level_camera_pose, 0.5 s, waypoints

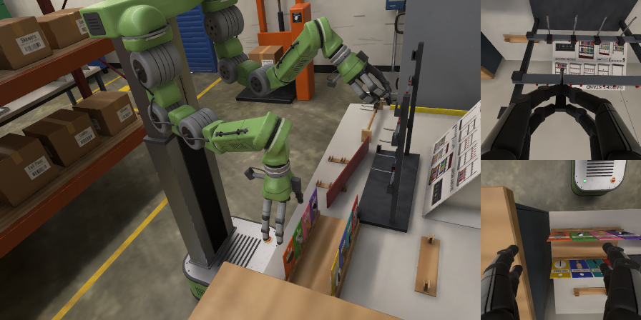R 5 629 632, 0 100 0, 46 0 89, 126, tips 18 -74 147, 18 74 147, -18 74 147, -18 -74 147. L 329 466 904, 63 71 -33, 46 0 89, 0, tips 19 6 144, 18 -5 143, -18 -15 146, -18 14 146. Base. Camera 863, -10 56 82, 99 17 0
R501657408500600500546500589126t500500500i500500500m500500500r500500500 L582616476563571467546500589000t500500500i500500500m500500500r500500500 B500500500

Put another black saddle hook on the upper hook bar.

L584617463565567465547501588000t500498499i500503499m500513495r500487495
